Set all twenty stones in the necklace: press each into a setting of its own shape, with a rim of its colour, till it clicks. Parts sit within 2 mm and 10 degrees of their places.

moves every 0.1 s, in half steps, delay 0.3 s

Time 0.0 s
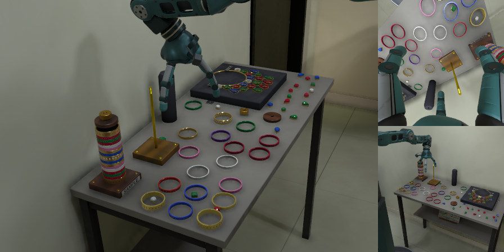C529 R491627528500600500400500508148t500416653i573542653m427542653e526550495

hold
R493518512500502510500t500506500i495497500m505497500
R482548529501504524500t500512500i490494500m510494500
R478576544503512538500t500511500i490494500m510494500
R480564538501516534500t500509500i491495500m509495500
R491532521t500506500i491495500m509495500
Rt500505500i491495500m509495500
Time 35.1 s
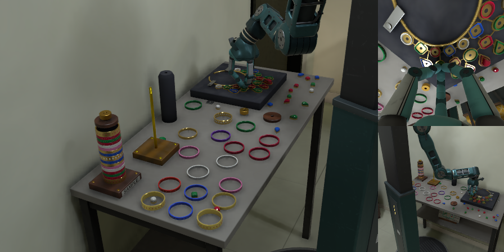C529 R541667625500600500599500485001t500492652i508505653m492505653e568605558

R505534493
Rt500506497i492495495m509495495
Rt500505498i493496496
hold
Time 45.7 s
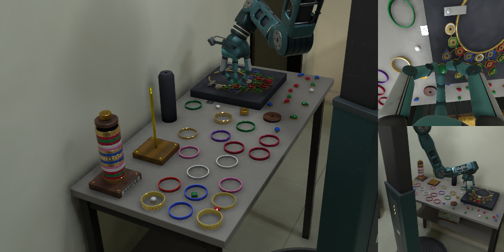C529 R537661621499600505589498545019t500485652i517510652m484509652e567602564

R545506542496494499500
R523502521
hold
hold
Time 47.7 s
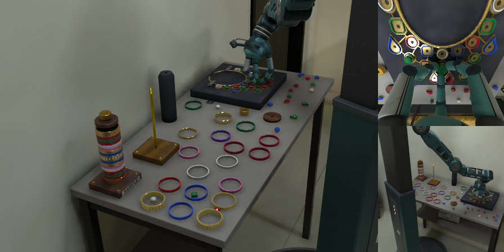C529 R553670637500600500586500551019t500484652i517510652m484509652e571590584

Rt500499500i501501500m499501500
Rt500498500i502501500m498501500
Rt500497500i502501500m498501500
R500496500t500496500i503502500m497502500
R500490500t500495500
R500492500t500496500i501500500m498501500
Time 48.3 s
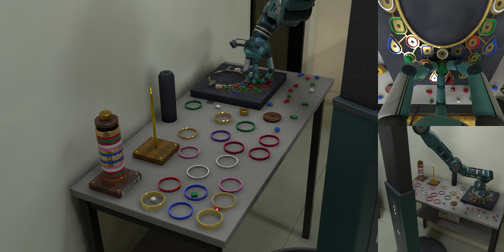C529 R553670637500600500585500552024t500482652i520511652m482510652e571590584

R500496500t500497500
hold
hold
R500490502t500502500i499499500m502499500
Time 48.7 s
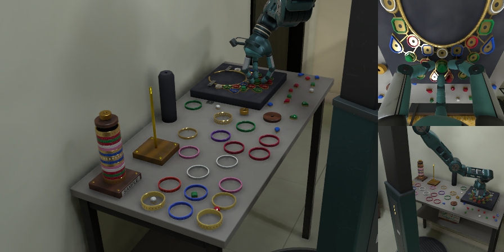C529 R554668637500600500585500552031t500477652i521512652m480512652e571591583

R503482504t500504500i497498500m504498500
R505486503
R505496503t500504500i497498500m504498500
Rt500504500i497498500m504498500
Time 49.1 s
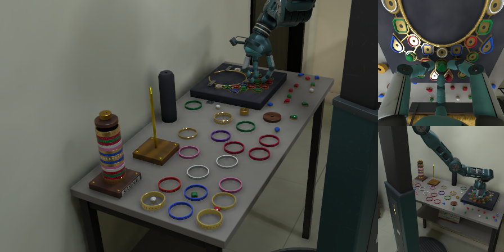C529 R554667637500600500585500552028t500478652i520512652m481511652e571591583

Rt500504500i497498500m504498500
Rt500504500i497498500m504498500
Rt500504500i497498500m504498500
Rt500504500i497498500m504498500
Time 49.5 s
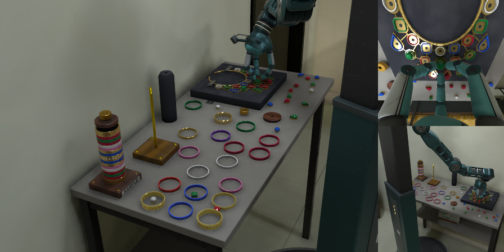C529 R554666638500600500585500552019t500483652i517510652m485508652e571590583

Rt500504500i497498500m504498500
Rt500504500i497498500m504498500
R500504500t500504500i497498500m504498500
R500512498t500504500i496498500m504497500
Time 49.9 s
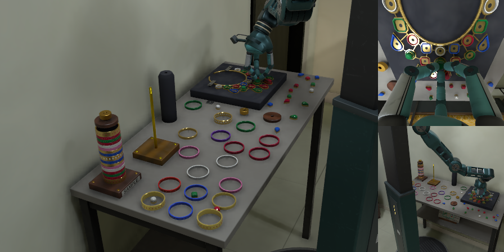C529 R554666638500600500585500552010t500487652i514508652m489506652e571590583

R501518496t500504500i496498500m504498500
R501522494t500499500i496498500m501500499
R501530494i496498500m500500499
R501534494t500502499i499499499m503498498
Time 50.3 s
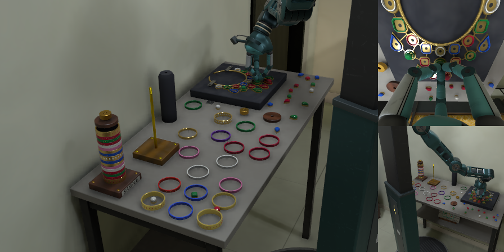C529 R554667638500600500585500552002t500491653i509505652m493504653e571590584

R501538492t500507498i493496496m509495496
hold
hold
hold
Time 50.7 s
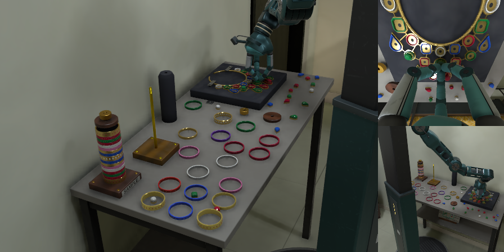C529 R554667638499600501585500552002t500491652i508505652m492505652e571589584

R499512496
R497488494
R481472471t500506497
R466462436500498500500t500506497m508495495
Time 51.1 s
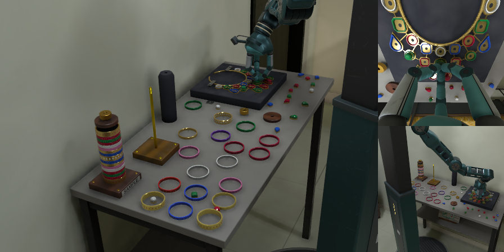C529 R554667638499600501585500552000t500492653i508504652m493504653e571590584

R454468402502498498500i493496496m509495495
R458480409t500507496i491495495m511494494
R477494453t500508495i490494494m512493493
Rt500509495
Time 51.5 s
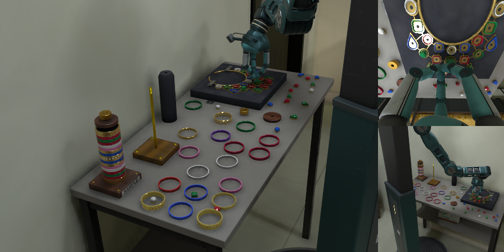C529 R550662629500600500585500553000t500493652i507504652m494504652e570597575

R501502504t500510495i489493493m513492492
Rt500506497i493496496m509495495
Rt500502499i498499499m504498498
hold
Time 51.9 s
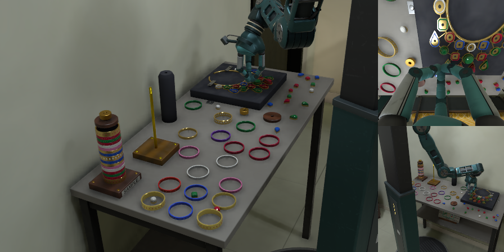C529 R545660621501600501585499553000t500493652i507504652m494503652e568602564

R488500476
R473506445500498500500
R461510417500494498500
R454510402500494498500
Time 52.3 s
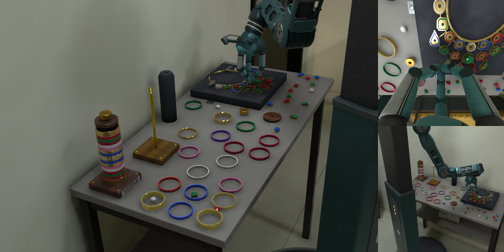C529 R545660620501600501585499553000t500492652i507504652m494504653e568602564

R451508394500494498500i497498498
R451510390500494500500
R451510392500494500500
R453510394
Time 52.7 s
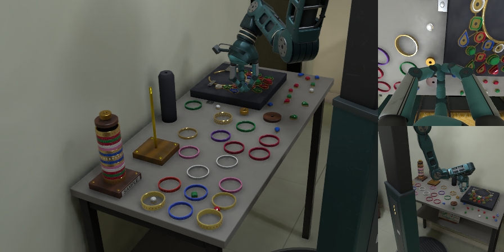C529 R537662602502600501583498556000t500492652i508504652m494504653e567607550

R453508394498494500500
R455510392498494500500
R455510394500494500500
R457510393500494500500t500502498
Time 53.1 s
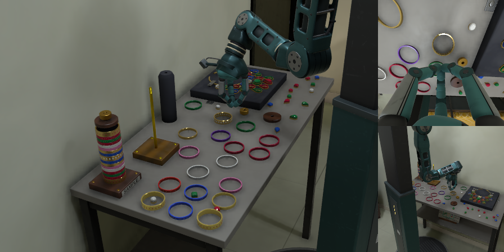C529 R525664576503600501580497560000t500492652i508504652m494504653e572610530

R457508393498494500500
R459508393498494502500
R461510391498494502500
R463510390498494502500t500503499
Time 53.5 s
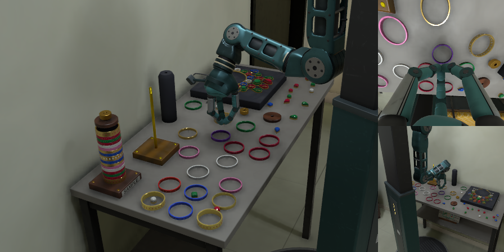C529 R516666553504600502577496563000t500491652i507504652m494504653e580609524

R463508390498494502500
R465508390496494503500
R465510390496494503500
R465510390498494502500
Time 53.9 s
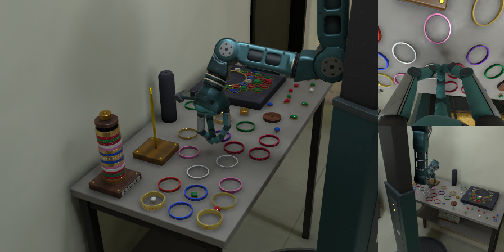C529 R508667530504600502574496567000t500491652i507504652m494504653e584609527

R466508388498494502500
R466508388498494502500
R471508403498496502500
R477506427498496502500
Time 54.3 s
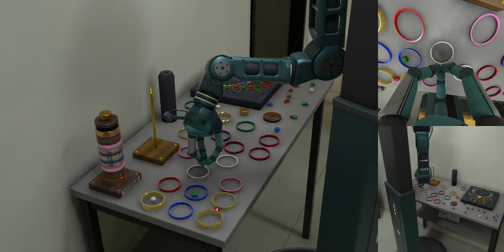C529 R501669506502600501571497570000t500492652i507504652m494504653e578610530

R487502457
R496500484
R500500498
hold
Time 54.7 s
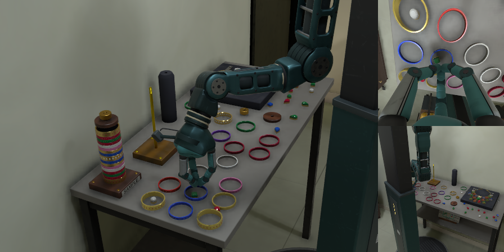C529 R497671490501600501569498572000t500492652i507504652m494504653e569610528

hold
hold
hold
R494510501
R490520502
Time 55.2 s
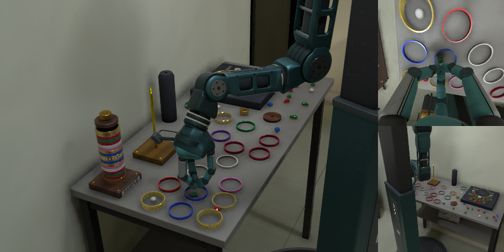C529 R497671490501600501569499572000t500492652i507504652m494504653e569610528

R492522501
R496518501
R500514500
R500508502
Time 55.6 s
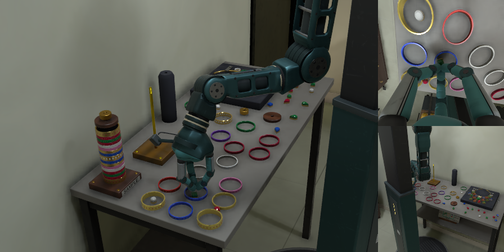C529 R495673490501600501569499572000t500492652i507504652m494504653e568610527

R503504506
R504502512t500506498i494496497m507496496
R506502515
R506502515
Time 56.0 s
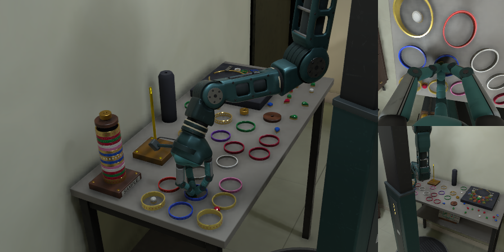C529 R495676490501600500569499572000t500492652i507504652m494504653e568610527

R504502512m508495495
hold
hold
R502504500
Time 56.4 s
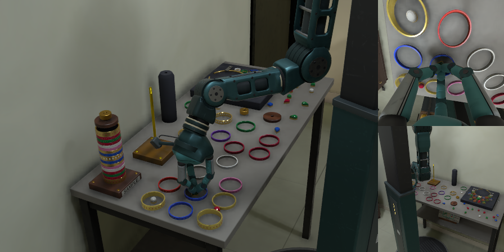C529 R496675493501600500569499572000t500492652i507504652m494504653e569610528

hold
hold
R502484500500498500500t500504497i495497497m506497496
R500466500500492500500t500498499i501501499m499500498
R498466500500474500500t500491500i508504500m492505500
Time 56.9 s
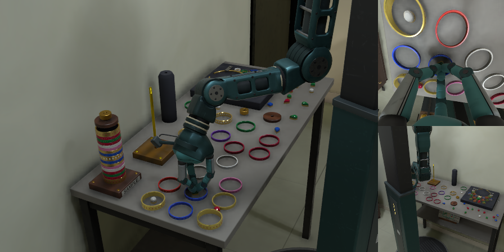C529 R496675493501600500569499572000t500492652i507504652m494504652e569610528

R500480500500456500500t500489501i510506501m490506501
R498492498500456500500m491505501
R496498499500468498500
R498500500500484498500i501501500
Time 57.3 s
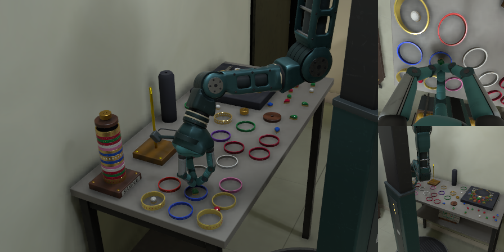C529 R496670493501600501559499580008t500487652i511506651m490506652e569610528

R500500500
hold
hold
hold
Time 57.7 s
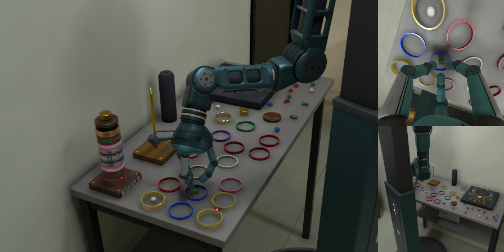C529 R496670493501600501542499591022t500481653i517510652m483510652e566610527

hold
hold
R500498500500514500500
R500498500500530500500
R500500500500548500500
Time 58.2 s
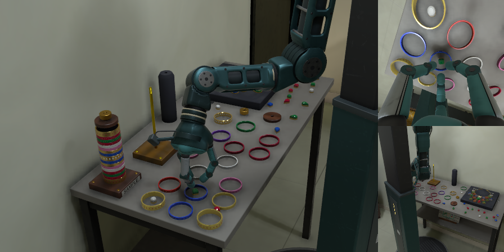C529 R496670493501600501543499590022t500481653i517510652m483510652e566610527

R500502500502558502500
R500500500500552502500
R500498500500536502500
R500500500500518500500
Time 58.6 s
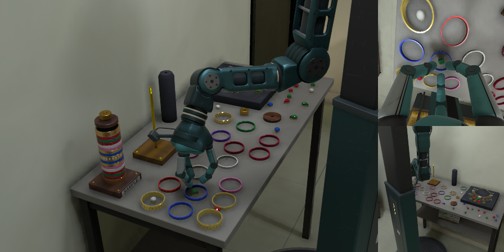C529 R496669493501600501569499573022t500481653i517510652m483510652e569610528

R500500500500506500500
hold
R500500500
hold
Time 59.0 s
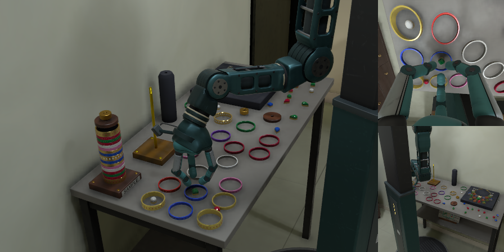C529 R496669493501600500580499560022t500481653i517510652m483510652e570610528

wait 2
R502518500500502500500
R502534502500506500500
R502538502
R500532500
R500524500
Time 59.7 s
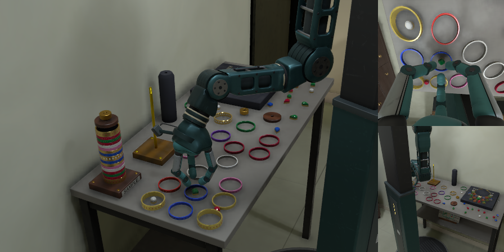C529 R496672493501600501581499559022t500481653i517510652m483510652e571610528

R500516500
Rt500499500
hold
Rt500497500i502501501
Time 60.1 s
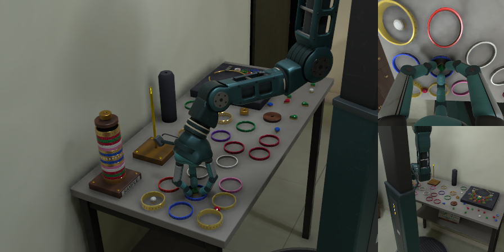C529 R496678493501600501582499558022t500481653i517510652m483510652e570610528

Rt500497501
Rt500500501i500500501m502499500
Rt500502501i498499501m504498500
Rt500503501i497499501
Rt500504500i497498500m504498500
Rt500501499i498499499m502499499
Rt500504497i494496496m507496496
